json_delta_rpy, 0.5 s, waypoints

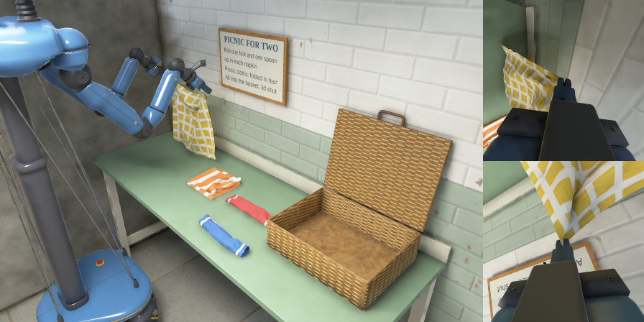R 691 -192 1222, 74 0 -67, 17 97 19, 2. L 691 174 1222, 74 0 -67, 67 -4 74, 2. Base. Camera -380 -1633 1772, 59 66 -47, 74 -67 -3

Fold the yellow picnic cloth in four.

{"right": {"rotation": {"roll": 0.0, "pitch": 0.0, "yaw": 0.1}, "grip": 0.04}, "left": {"position": {"x": 0.1, "y": 0.0, "z": 0.0}, "rotation": {"roll": 0.0, "pitch": 0.1, "yaw": 0.0}, "grip": 0.04}, "base": {"forward": 0.2, "left": 0.0, "turn_left": 0.0}}
